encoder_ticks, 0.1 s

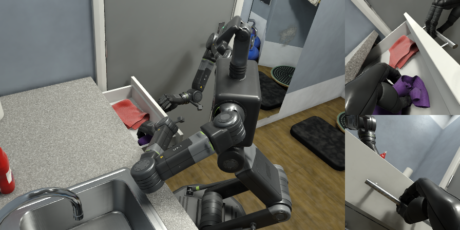R joints 46 77 -110 118 -110 -56 156, 326 -215 793, 64 51 -58, 45 36 82, 0, tips 15 38 123, 20 46 123, 4 44 121, -12 46 121, -28 53 110. L joints 68 33 -100 129 15 -64 69, 349 -16 788, 12 -10 -99, -74 66 -16, 19, tips 15 -26 125, 21 -60 126, 4 -59 125, -13 -54 122, -28 -55 109. Torso joints 250. Base. Camera 189 1159 1920, 4 -77 -64, -99 -13 9
2569,2930,794,3385,797,1411,3818,0,15,38,123,20,46,123,4,44,121,-12,46,121,-28,53,110,2826,2423,910,3510,2221,1325,2834,19,15,-26,125,21,-60,126,4,-59,125,-13,-54,122,-28,-55,109,250,0,0,2048

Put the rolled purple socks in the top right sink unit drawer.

2572,2941,796,3397,800,1415,3819,0,21,78,100,19,30,113,5,43,119,-11,44,120,-26,48,108,2821,2424,907,3506,2214,1329,2835,40,15,-14,125,21,-78,127,4,-76,126,-13,-71,123,-30,-76,112,250,0,0,2048
